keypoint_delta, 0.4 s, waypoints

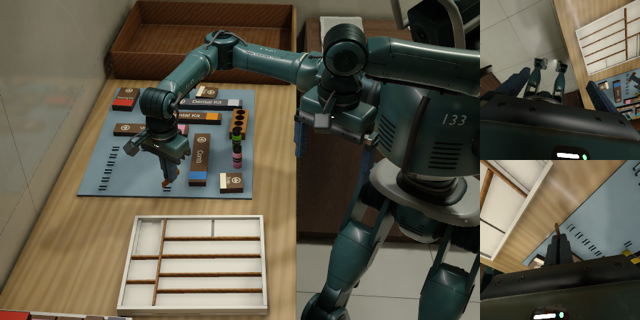R -168 878 1054, 4 100 6, -82 0 57, 4. L 150 608 760, 0 100 0, -80 0 60, 110. Base. Camera 956, 0 62 78, 100 0 0

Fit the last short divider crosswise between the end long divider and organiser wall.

R577499408495500519496500499 L500500500 B500500500
